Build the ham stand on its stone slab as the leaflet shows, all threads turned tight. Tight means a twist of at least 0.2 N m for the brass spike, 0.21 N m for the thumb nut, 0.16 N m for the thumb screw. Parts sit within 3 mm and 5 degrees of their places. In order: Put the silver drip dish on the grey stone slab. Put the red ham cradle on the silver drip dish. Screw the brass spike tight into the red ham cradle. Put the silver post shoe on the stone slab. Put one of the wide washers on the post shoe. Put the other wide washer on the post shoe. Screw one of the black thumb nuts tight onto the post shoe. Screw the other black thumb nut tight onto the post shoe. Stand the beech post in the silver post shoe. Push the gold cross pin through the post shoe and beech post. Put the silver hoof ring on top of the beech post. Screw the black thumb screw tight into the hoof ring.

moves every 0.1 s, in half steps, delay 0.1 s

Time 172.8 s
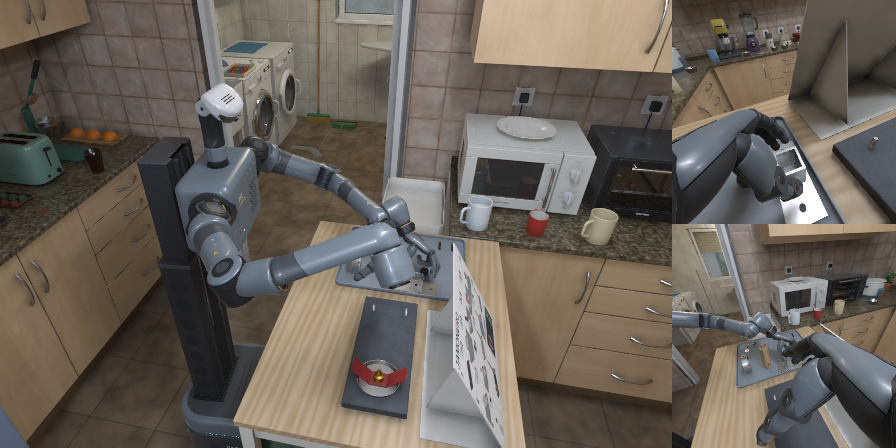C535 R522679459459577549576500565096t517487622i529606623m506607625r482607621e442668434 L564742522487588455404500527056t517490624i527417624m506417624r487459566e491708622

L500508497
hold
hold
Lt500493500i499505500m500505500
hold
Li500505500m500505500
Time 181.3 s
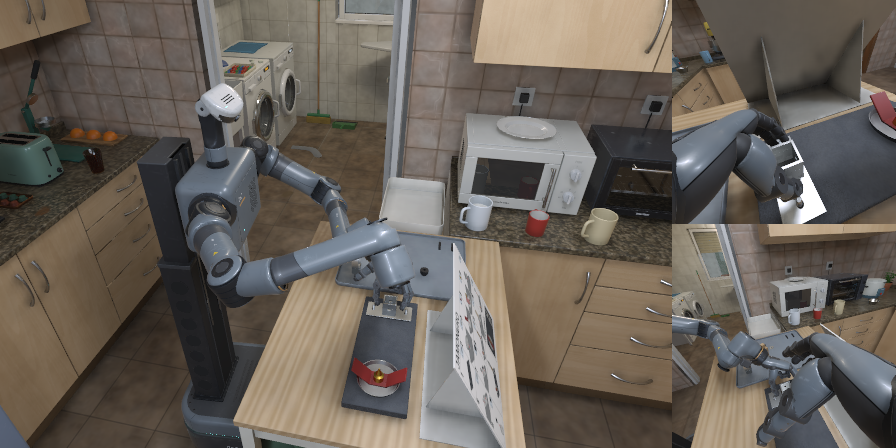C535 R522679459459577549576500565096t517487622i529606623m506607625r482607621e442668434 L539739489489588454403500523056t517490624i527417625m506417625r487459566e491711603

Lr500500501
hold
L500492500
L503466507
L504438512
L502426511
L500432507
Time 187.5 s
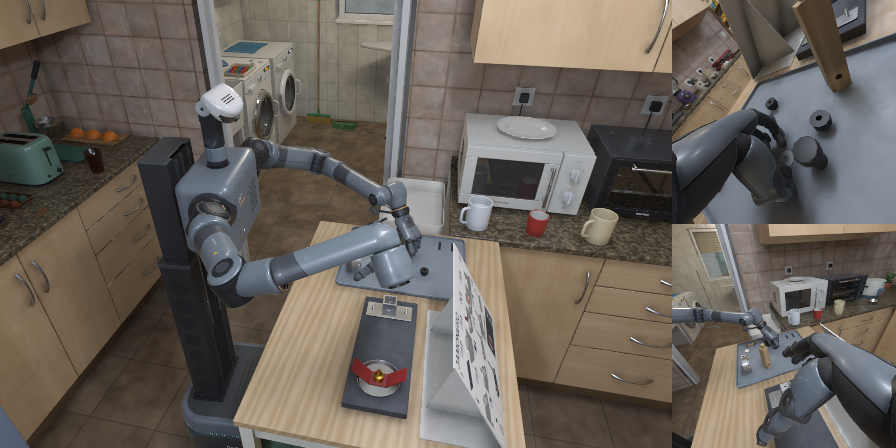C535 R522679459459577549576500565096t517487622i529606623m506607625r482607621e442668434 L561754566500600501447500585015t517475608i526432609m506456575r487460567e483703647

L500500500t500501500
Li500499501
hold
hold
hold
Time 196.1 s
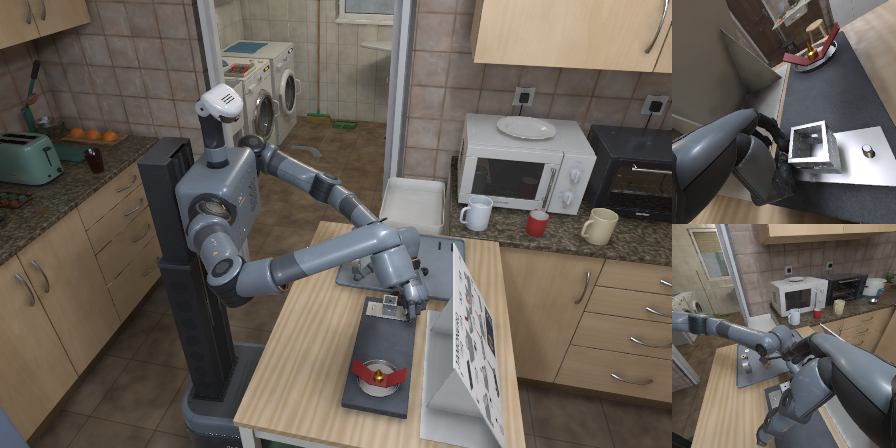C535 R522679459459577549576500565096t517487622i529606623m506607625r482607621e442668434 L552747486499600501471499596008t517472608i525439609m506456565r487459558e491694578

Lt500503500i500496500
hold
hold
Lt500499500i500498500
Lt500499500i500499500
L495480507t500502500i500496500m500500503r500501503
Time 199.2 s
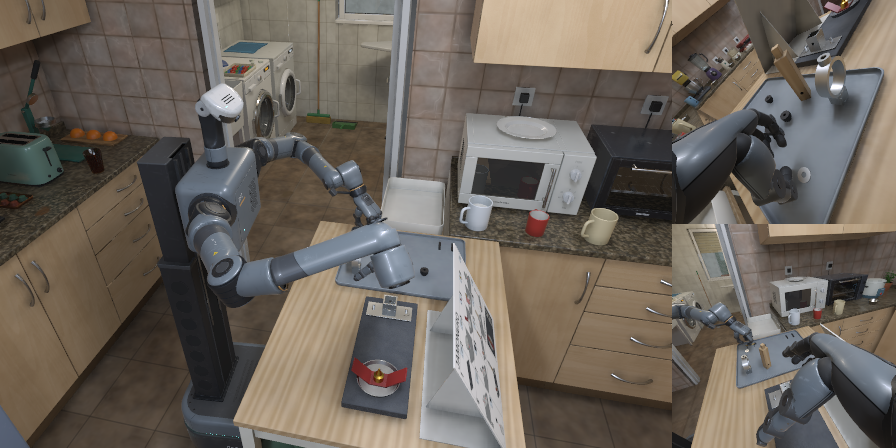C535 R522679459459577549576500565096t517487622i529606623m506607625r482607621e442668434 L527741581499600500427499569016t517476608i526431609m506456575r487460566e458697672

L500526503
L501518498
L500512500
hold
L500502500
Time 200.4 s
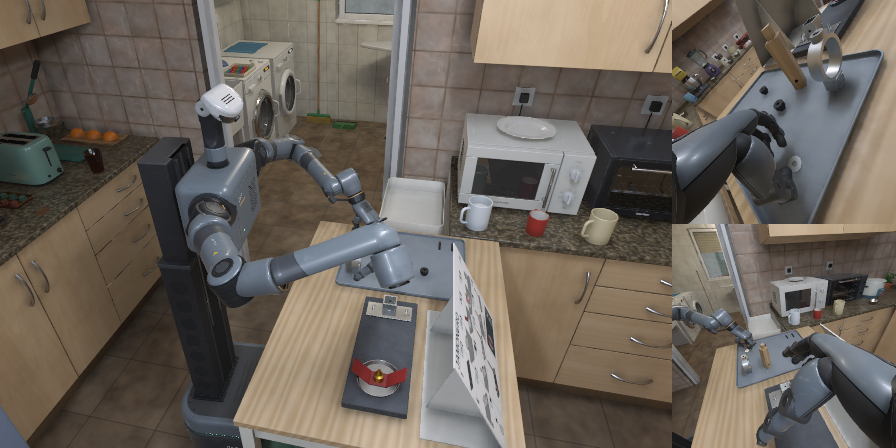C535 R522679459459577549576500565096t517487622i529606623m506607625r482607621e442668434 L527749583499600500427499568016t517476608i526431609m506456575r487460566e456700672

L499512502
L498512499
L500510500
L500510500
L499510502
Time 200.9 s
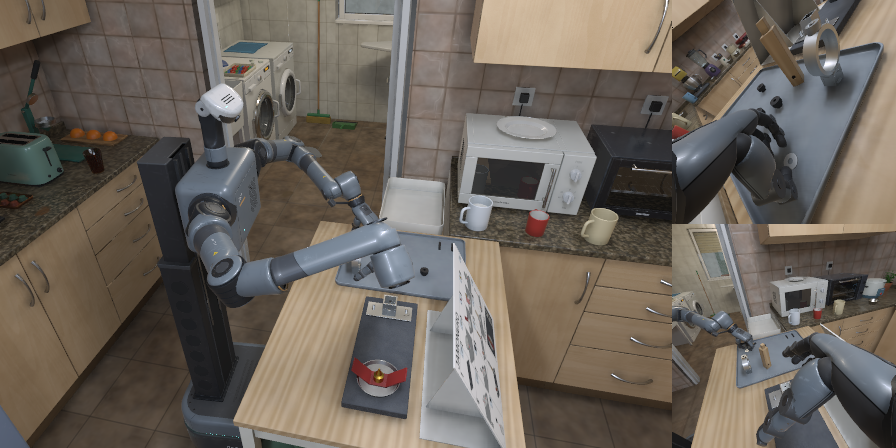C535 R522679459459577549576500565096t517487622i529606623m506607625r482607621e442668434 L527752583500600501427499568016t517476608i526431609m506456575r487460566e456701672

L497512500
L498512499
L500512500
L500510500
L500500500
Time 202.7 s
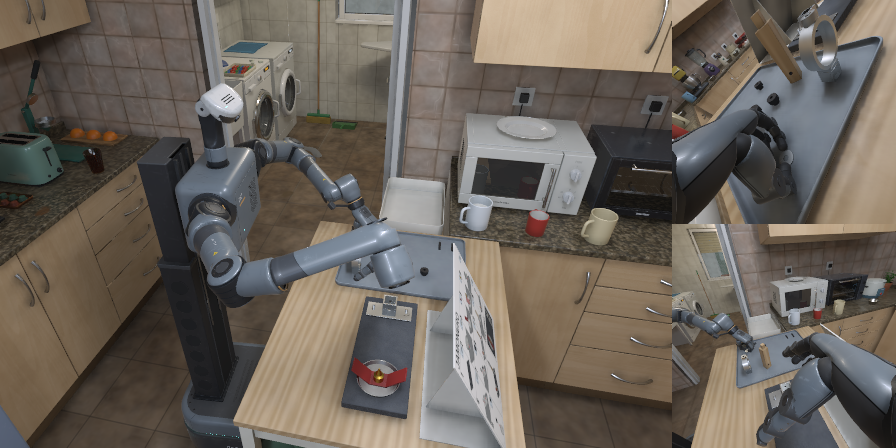C535 R522679459459577549576500565096t517487622i529606623m506607625r482607621e442668434 L527754583500600501427499568008t518472608i525439609m506456575r487460566e455703671

L499504502t500498498i500503498m500500497r500500497
Li500502498
Lt501496499i500504499m500500497r500500497
Lm500500497r500500497
hold
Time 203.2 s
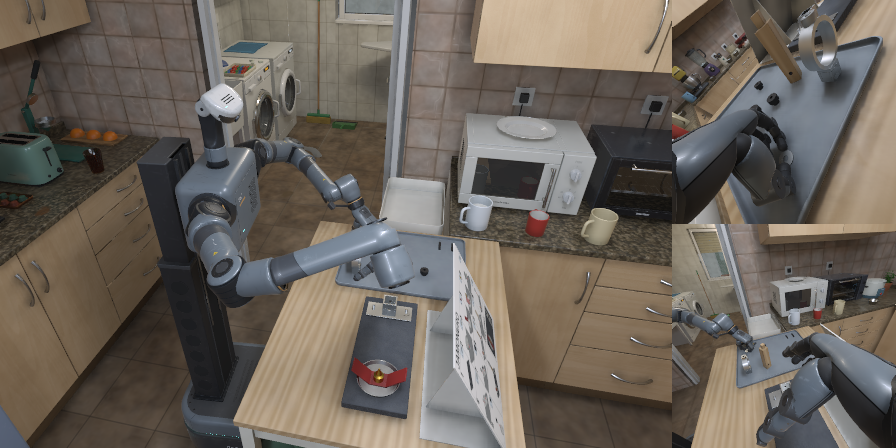C535 R522679459459577549576500565096t517487622i529606623m506607625r482607621e442668434 L527754583500600501427500568007t517471607i525439609m506456572r487460563e455703671

Lm500500497r500500497
hold
Lm500500497r500499498
hold
hold
L499498502m500499499r500499499
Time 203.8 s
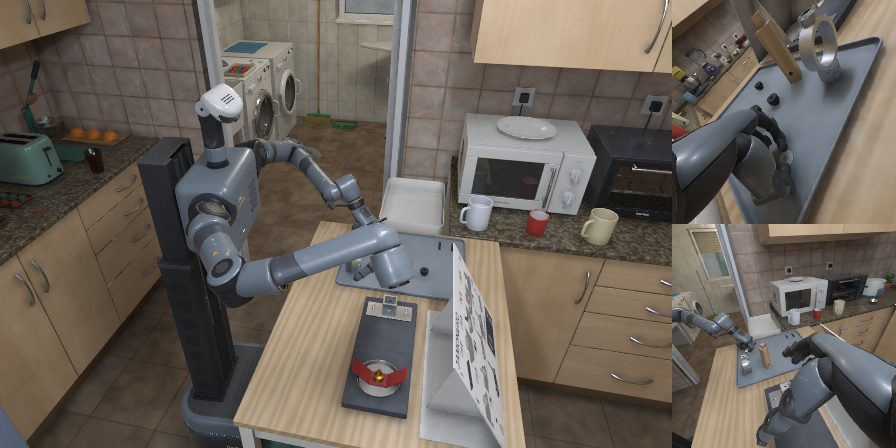C535 R522679459459577549576500565096t517487622i529606623m506607625r482607621e442668434 L527754583500600501427500568007t517471608i525439609m506456566r487459559e455703671

L499492502
L502486501
L501476496
L500446478501508498500
L500416461501518496500
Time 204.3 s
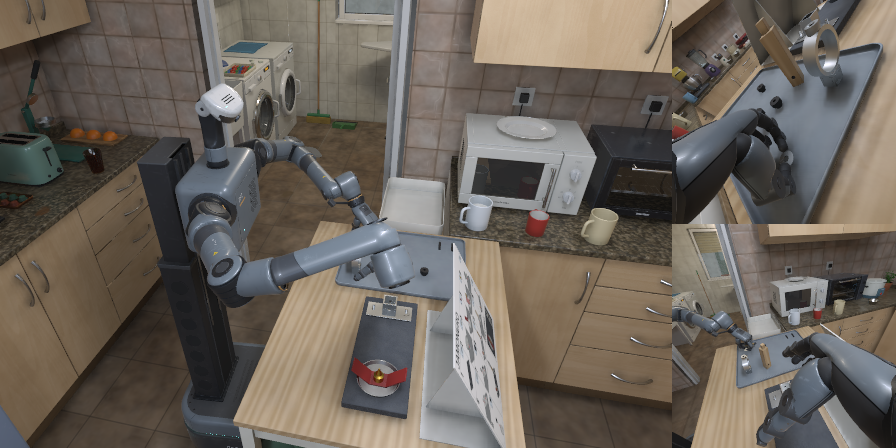C535 R522679459459577549576500565096t517487622i529606623m506607625r482607621e442668434 L526750582500600501427499569008t517471608i525439609m506455565r487458558e456702672

L502404445501526496500
L501408435502532497500
L503416429501534496500
L503428426502536494500
L500444422502538494500
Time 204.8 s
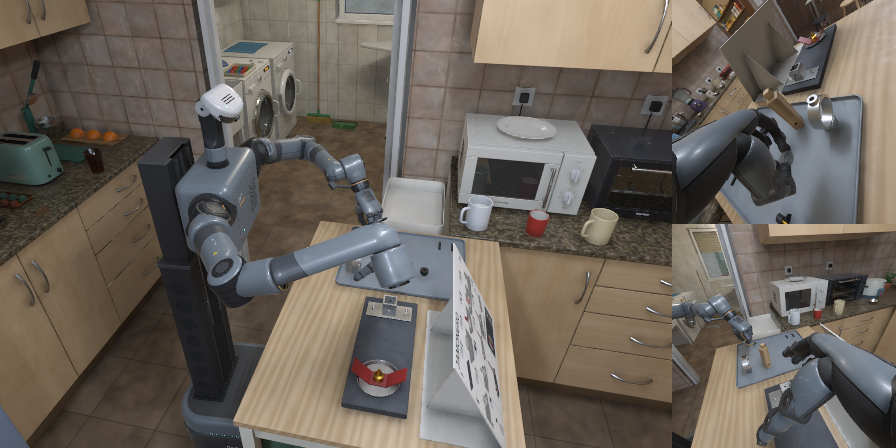C535 R522679459459577549576500565096t517487622i529606623m506607625r482607621e442668434 L527726566505600501448501586008t517471608i525439609m506455565r487458558e469696665

L500460422501538496500
L500478422501538496500
L500492422500538493500
L500498422500538493500
L500500422500538493500
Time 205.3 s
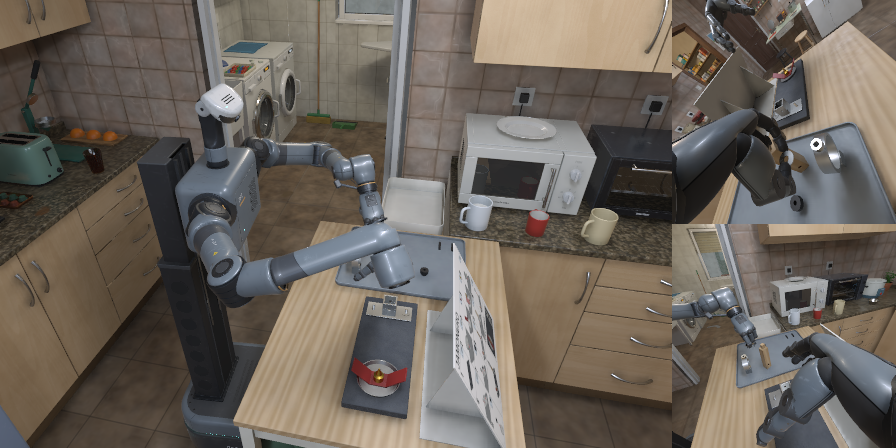C535 R522679459459577549576500565096t517487622i529606623m506607625r482607621e442668434 L527719544510599500482502598008t517471608i525439609m506455565r487458558e485696649

L500500422501538496500
L502500423501536496500
L502500423500536493500
L499504424500538493500
L499510424500538493500i500505497
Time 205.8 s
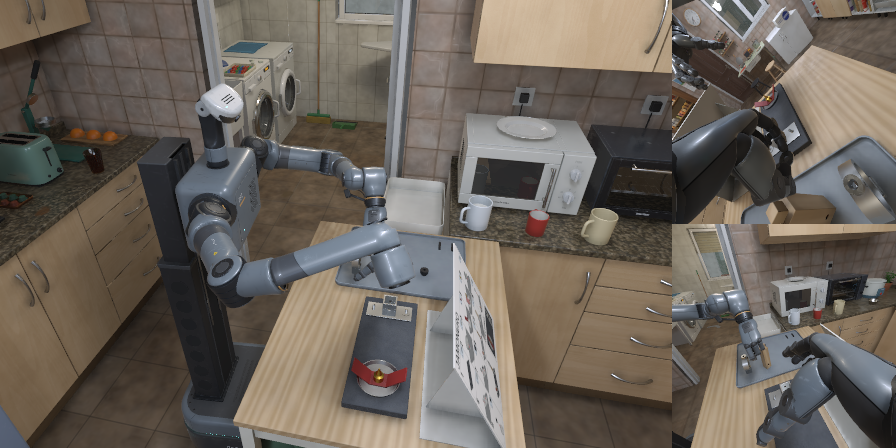C535 R522679459459577549576500565096t517487622i529606623m506607625r482607621e442668434 L528719523515599497518500598008t517471608i525439609m506455565r487458558e495695629

L502520423502538494500
L502532423502538494500
L500542422500538493500
L500550422500538493500
L500554427500536493500
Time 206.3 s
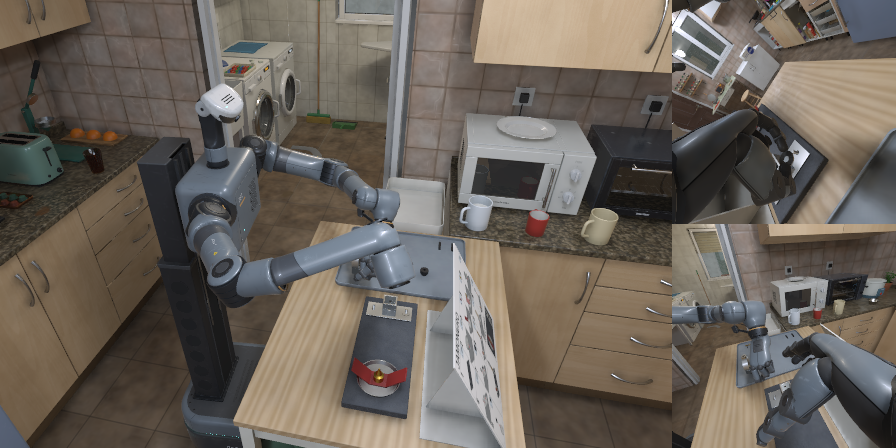C535 R522679459459577549576500565096t517487622i529606623m506607625r482607621e442668434 L528727502518598492552497586008t517472608i525439609m506455565r487458558e498694606

L501546442499528494500
L500536461501520496500
L501528481500510497500
L501524496
L500520503
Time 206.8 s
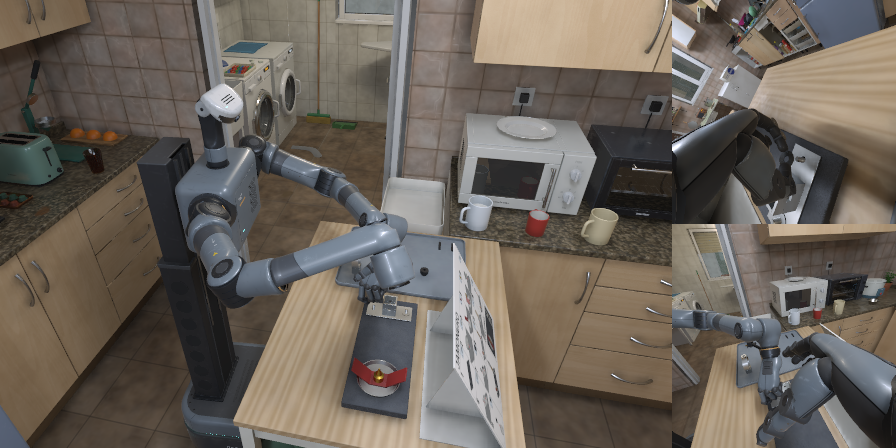C535 R522679459459577549576500565096t517487622i529606623m506607625r482607621e442668434 L528738490519598489567495574008t517472608i525439609m506455566r487458558e495694588

L499516502
L500510500
L500506500
hold
hold
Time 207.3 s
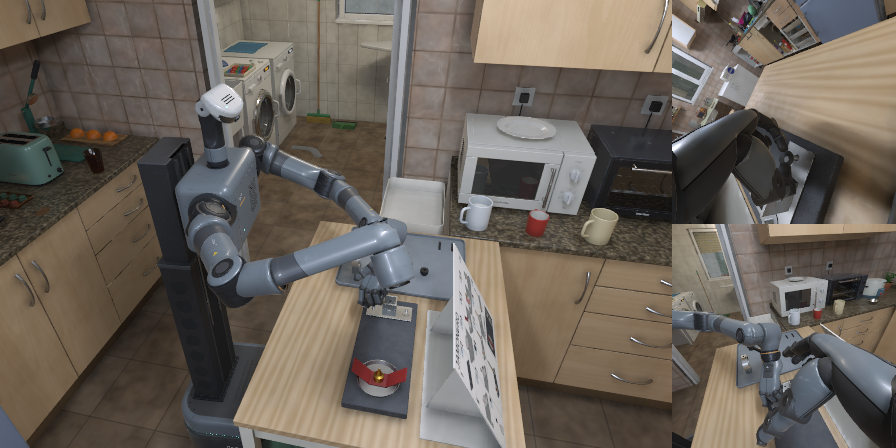C535 R522679459459577549576500565096t517487622i529606623m506607625r482607621e442668434 L528742490519597489567495574008t517472608i525439609m506455565r487458558e494696588

hold
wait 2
L497500498503500500500
L494502498506500499500
L494504498504500501500
L498504499
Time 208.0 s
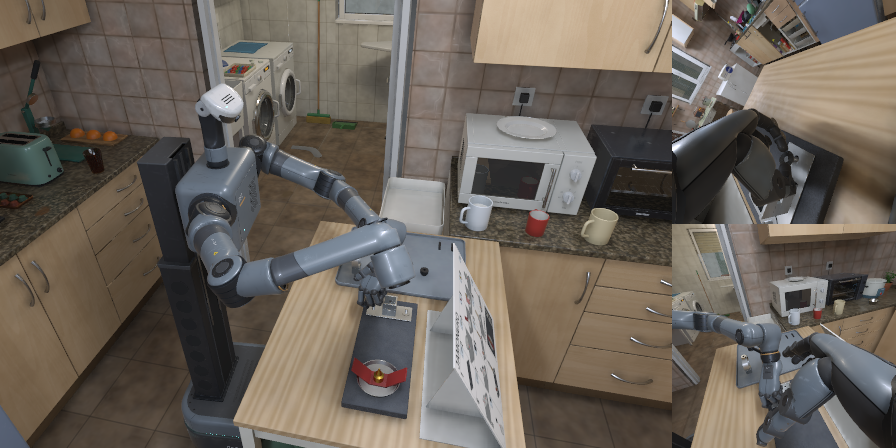C535 R522679459459577549576500565096t517487622i529606623m506607625r482607621e442668434 L527742490520598491567493574008t517472608i525439609m506455566r487458558e494695587

L500506500
L500508500
L499510502
L499510502
L500510500
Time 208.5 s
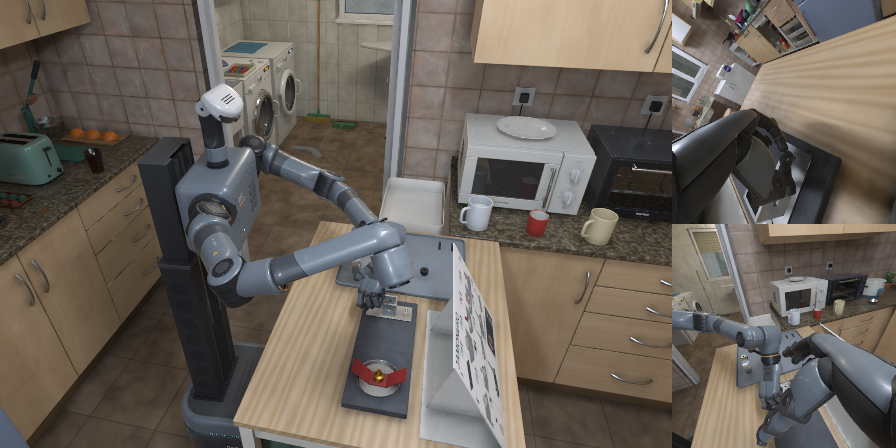C535 R522679459459577549576500565096t517487622i529606623m506607625r482607621e442668434 L527744490519598492567493574008t517472608i525439609m506455565r487458558e494696587

L500512500
L500512500
L500510500
L500510500
L500498500
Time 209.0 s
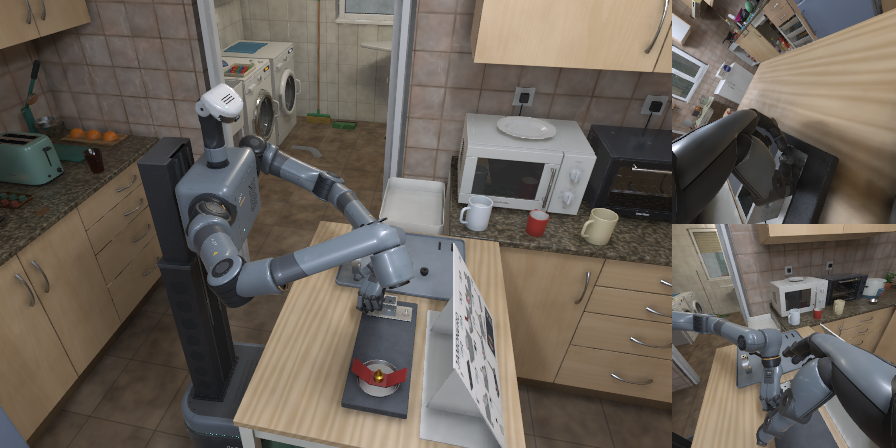C535 R522679459459577549576500565096t517487622i529606623m506607625r482607621e442668434 L527746490519598491567493574008t517472608i525439609m506455566r487458558e493697586

L502496501
hold
hold
hold
hold
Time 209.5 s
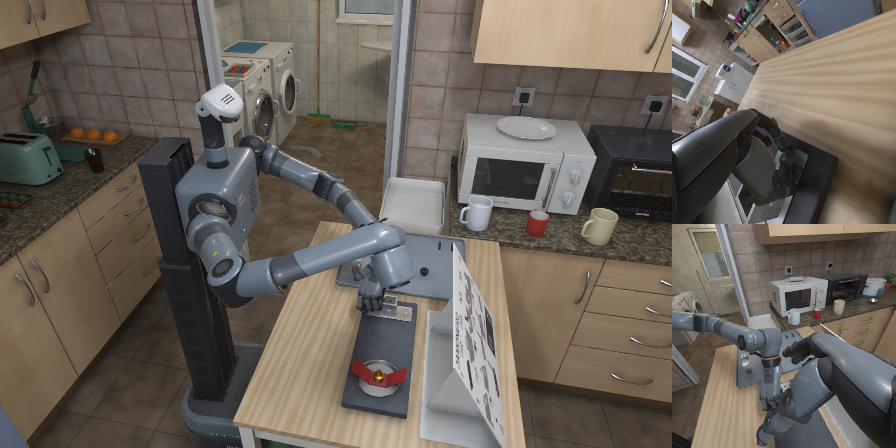C535 R522679459459577549576500565096t517487622i529606623m506607625r482607621e442668434 L527746490519598491567493574008t517472608i525440609m506455565r487458558e493697586

hold
Rr501492501
Rr503463497
Rr505438472
Rr504448451
Rr501474456
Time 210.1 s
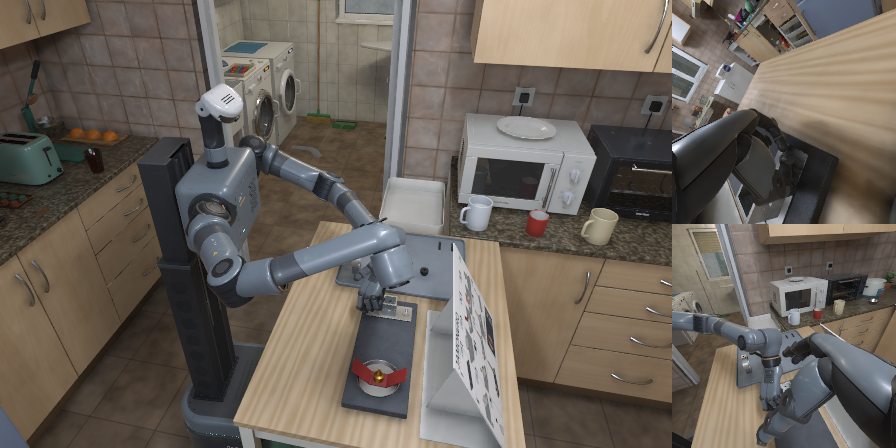C535 R522679459459577549576500565096t517487622i529606623m506607625r487553605e442668434 L527746490519598492567493574008t517472608i525440609m506455565r487458558e493697586

Rr500494477
hold
Rr500500495
R512500521495502497500t500505501i499495501m500494500r500501495 Lt501498499i500502499
R535502558487508494500t500511502i499489501m500489500r500501497 Lt500499500i500501500
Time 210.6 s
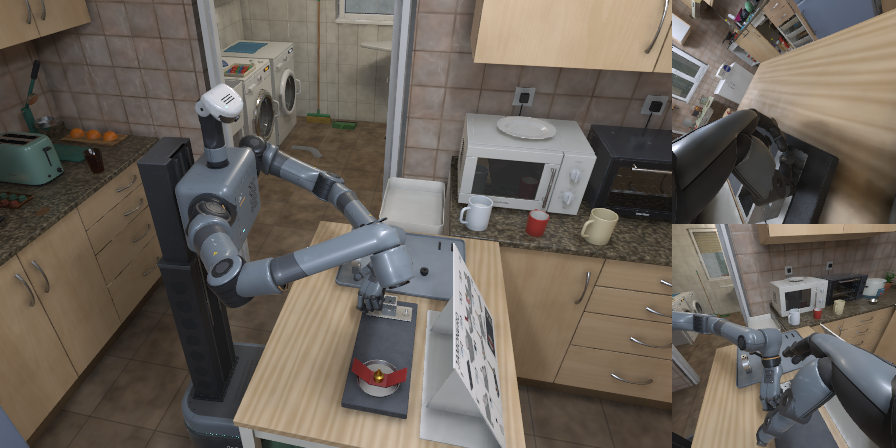C535 R523679460459577549577500564096t517487622i529606624m506607625r487540569e442668434 L527746490519598492567493574008t517472608i525440609m506455566r487458558e493697586

R552512587482512490500t500514502i499489501m500488500 Lt500501500i500499500
R554526594479514488500t500511501i499488500m500488500 Lt500502500i500498500
R552540587479512488500i499489500m500488500 L488480504499496502500t500503500i500497500
R547556579484512489500i499489500m500488500e519508508 L467442506497490505500t500503500i500497500
R543568574485512490500t500503498i499489500m500488500 L450426516495482511500t500501500i500496500m500501503r500501503
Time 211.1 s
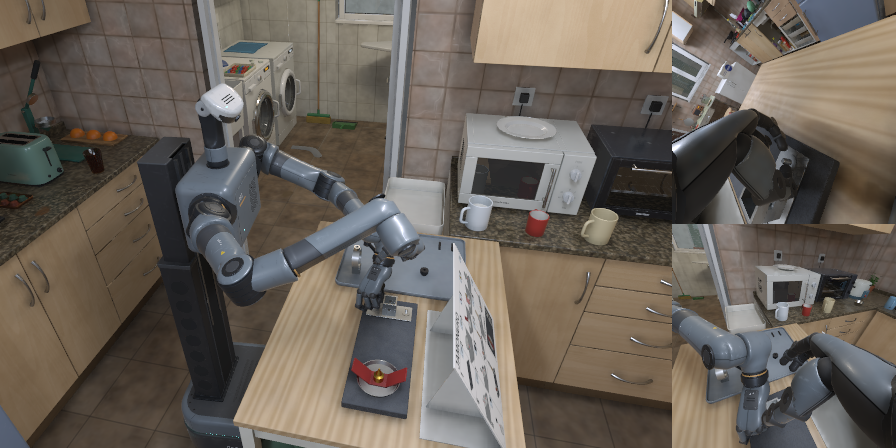C535 R536686481470587539583503556067t517503625i527586625m506587625r487540567e446669436 L525743490519598491566494575012t517474608i525437609m506455566r487458558e494697588

R539574571485510490500t500508499i499489500m500488500 L442438530493474514500t500499500m500500505r500501505
R538578568485510490500t500510500i500495500m500495500 L450456551492468519500m500501507r500501506
R540580569485510490500t500512500i500496500m500496500 L471464570491466520500r500501505
R541580567484510491500t500502500 L492468585492466519500m500500504
R541580567484510491500t500511499i499491499m500492498r500500498 L503470594492468519500r500500502
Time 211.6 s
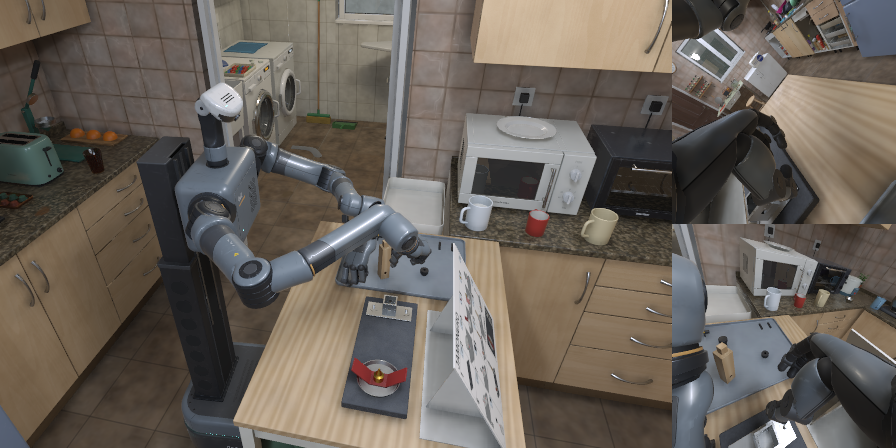C535 R548707498481594528588504548044t517515624i526575625m506575625r487540567e453674439 L514729503508599488543508590012t517474608i526434609m506456573r487460565e495701608

R540578569485510490500t500503500i500499500m500499500r500500499e537522531 L506470599491468520500
R540576569485510490500t500504500e543518537 L509472603491468520500
R541572570485510490500r500500501e547524545 L510472605492468519500e461508602
R545568575482512490500 L512474606492468519500e453500599
R549556580481512489500 L513472604492468519500
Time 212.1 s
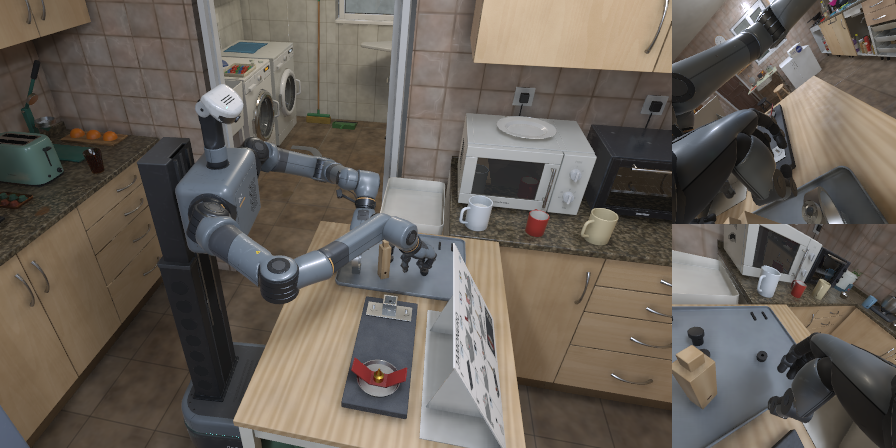C535 R560727516490598516592503539037t517519624i526573625m506573625r487540566e464681449 L516721530496598480511521597013t517474608i526434609m506456574r487460566e488706637

R552546587480512486500 L512474606492466519500
R549532580482512487500 L512472606490466518500
R538520565485510490500 L510472605492468519500
R525514542490506493500 L510472605492468519500
R511520515 L510472602492468519500
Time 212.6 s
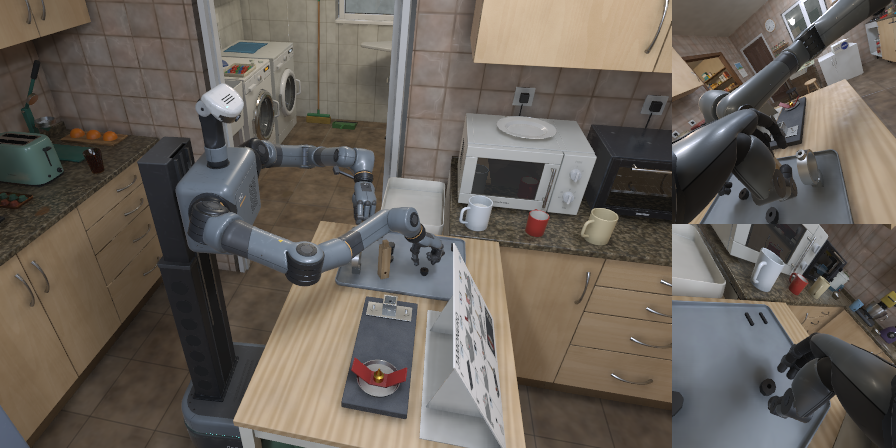C535 R572736536499600501595500530037t517520624i526573625m506573625r487540567e478686469 L519713558488594469477528593013t517474608i526434609m506456574r487460566e471704660

R502522501 L509472603492468519500
R500518497 L510472605492468519500
R500512500 L510474605492468519500
L512474606492468519500
L511474607492466519500
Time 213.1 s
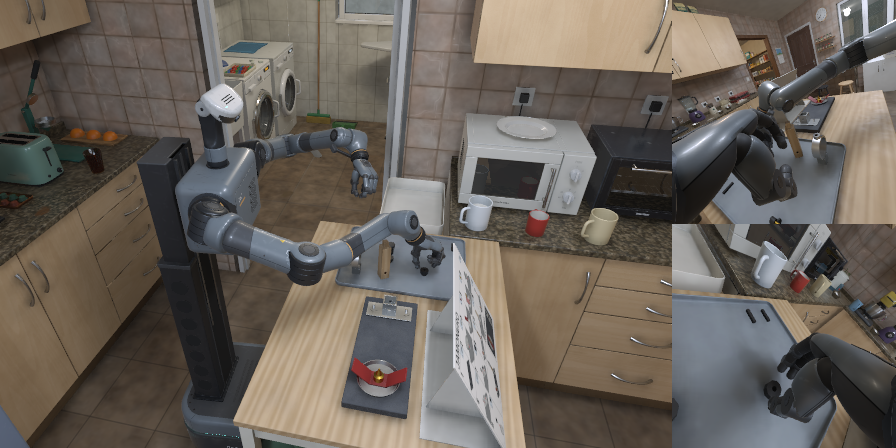C535 R573741536500600500596500529037t517520624i526573625m506573625r487540567e479688472 L521705586484589456445529578013t517474608i526434609m506456574r487460566e450699675

L510474605492466519500
R498500499 L510474602490468518500
L510478597490468518500e455498508
L510484587492468519500e458496507
L507490573492468519500
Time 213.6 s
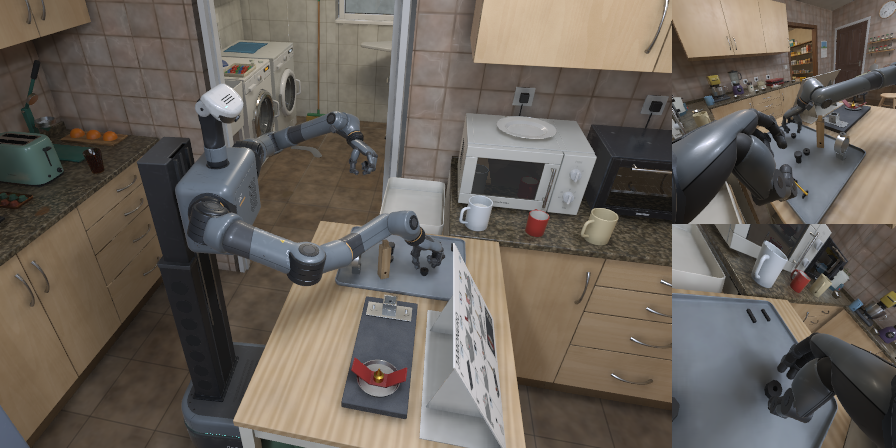C535 R573741536500600500596500529037t517520624i526573625m506573625r487540567e479688472 L523698613486582444420523555013t517474608i526434609m506456574r487460566e434699679

L504500554492466519500
L502510533492466519500
L501512516494474513500
L499508504
L500502500499498502500
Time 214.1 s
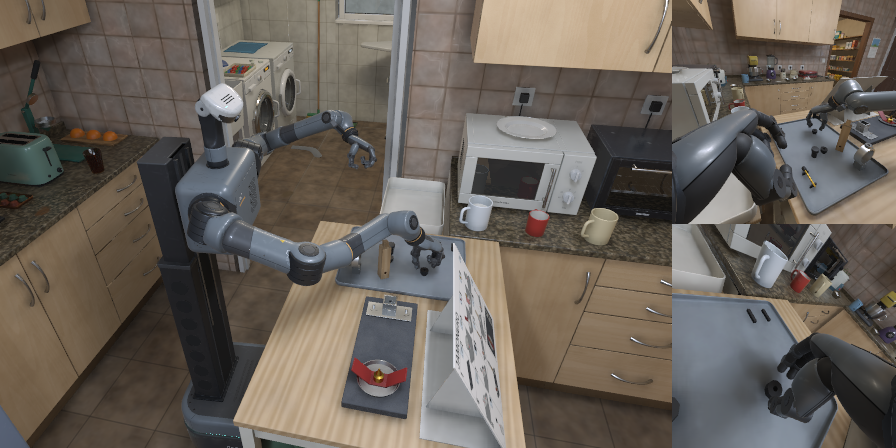C535 R573741536500600500596500529037t517520624i526573625m506573625r487540567e479688472 L524699623491576435405513529013t517474608i526434609m506456574r487460566e425699680

hold
hold
hold
R497518500500500497500
R497534500
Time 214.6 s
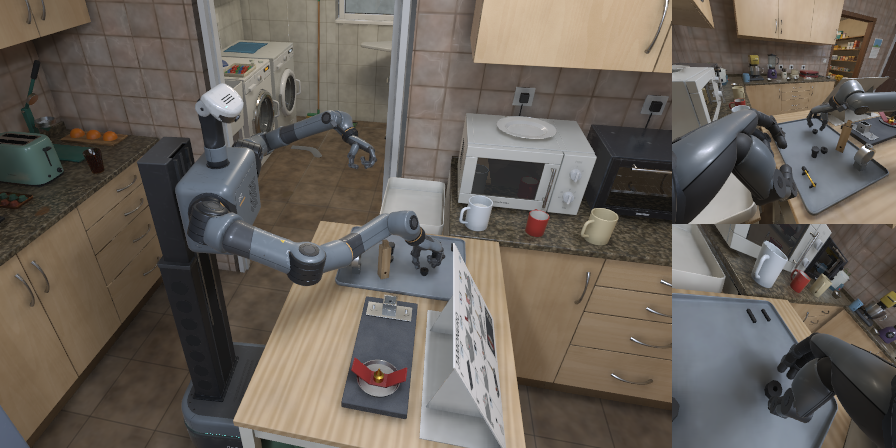C535 R573741536500600500596500529037t517520624i526573625m506573625r487540567e479688472 L524699623490575435405513530013t517474608i526434609m506456574r487460566e424700680

R497534500
R500520500
R498510499
hold
hold
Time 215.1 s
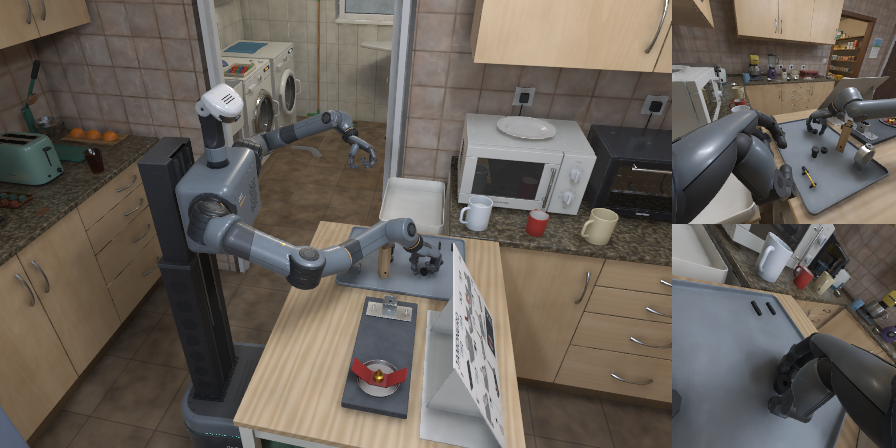C535 R572747537501600500596499529037t517520624i526573625m506573625r487540567e478691472 L524699623490576435405513530013t517474608i526434609m506456574r487460566e425700680

Rt500503500i500496500m500497500
Rt500505500i499494500m500495500
Rt500505500i499494500m500495500
Rt500505500i499494500m500495500
Rt500504500i499494500m500495500
Rt500504500i499494500m500495500
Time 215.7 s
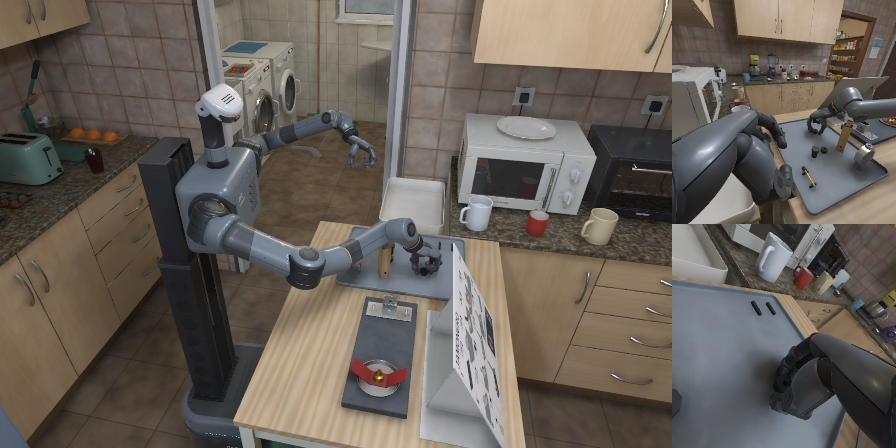C535 R572747537501600500596499529026t517525624i525566625m506568625r487540567e478691472 L524699623490576435405513530013t517474608i526434609m506456574r487460566e425700680

Rt500499500i500498500m500495500
Rt500505499i500497499m500498499r500500499
Rt501512497i500494498m500497498r500500497
Rt501516496i500494498m500496498
Rt501511497i500495498m500496498r500500497
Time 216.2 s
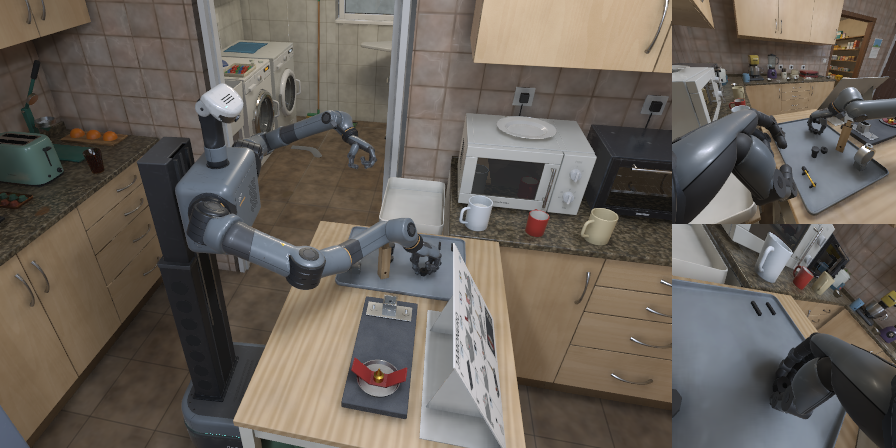C535 R572747536501600500596499529021t517526624i525562625m506564625r487540565e478691472 L524699623490576435405513530013t517474608i526434609m506456574r487460566e425700680

R500500500t501512497i499493498m500494498r500500497
Rr500500497
Rr500500497
Rt501512497r500500497
R500498500t501513497
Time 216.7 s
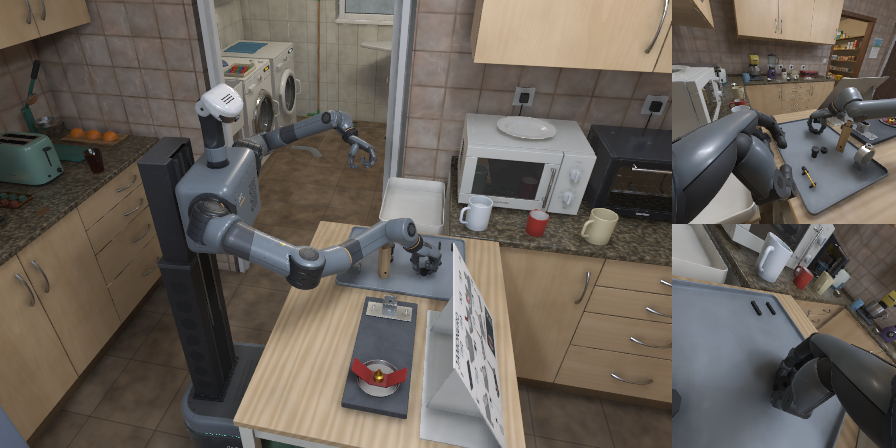C535 R572747536501600500596499529020t517527623i525563625m506564625r487540561e478691472 L524699623490576435405513530013t517474608i526434609m506456574r487460566e425700680

R500492500r500501498
R500478497i499492498m500493498e500484493
R493446485500494500500t501514497r500501499e497466476
R486414471500488500500m500493497r500501499e488452458
R480400455500480500500t502515496r500501499
